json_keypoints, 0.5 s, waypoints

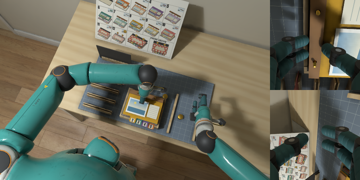R 466 -298 966, 76 11 -64, -63 -10 -77, 19, tips 0 -18 146, 12 17 147, -12 17 146. L 443 -73 895, 0 0 -100, -100 -1 0, 18, tips 0 18 145, 12 -17 147, -12 -17 147. Base. Camera 165 -121 1839, 29 10 -95, 31 -95 0
{"right": {"points": [374.7, -310.7, 1042.8, 478.2, -295.8, 980.7, 453.7, -299.8, 951.1], "thumb": [0.0, -18.5, 145.6], "index": [11.5, 17.4, 146.8], "middle": [-11.5, 17.3, 146.4]}, "left": {"points": [443.3, -72.6, 1015.4, 424.6, -73.0, 895.4, 462.4, -72.6, 895.5], "thumb": [0.0, 18.2, 145.1], "index": [11.5, -16.7, 146.6], "middle": [-11.5, -16.7, 146.7]}, "base": [0.0, 0.0, 0.000]}

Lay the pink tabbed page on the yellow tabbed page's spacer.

{"right": {"points": [374.5, -310.5, 1042.9, 478.0, -295.5, 980.9, 453.4, -299.5, 951.1], "thumb": [0.0, -18.7, 145.0], "index": [11.5, 17.6, 146.2], "middle": [-11.5, 17.4, 146.4]}, "left": {"points": [443.0, -71.7, 1032.0, 423.2, -72.1, 912.0, 463.0, -71.7, 912.0], "thumb": [0.0, 19.6, 145.1], "index": [11.5, -17.9, 146.7], "middle": [-11.5, -17.8, 146.8]}, "base": [0.0, -0.2, 0.000]}
